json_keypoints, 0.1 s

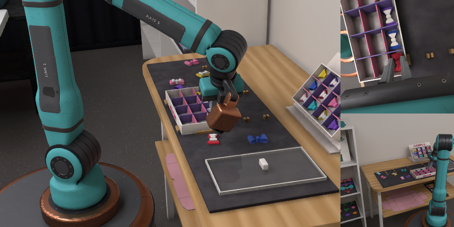R 512 23 50, -16 34 -93, 91 41 0, 16. Camera 676 -1183 658, -22 87 -45, 97 22 -5
{"arm": {"points": [531.1, -18.5, 161.5, 495.8, 15.5, 50.5, 528.7, 30.2, 50.3]}}

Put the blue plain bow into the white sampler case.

{"arm": {"points": [533.2, -23.2, 193.2, 500.8, 13.6, 82.3, 534.8, 25.4, 82.1]}}
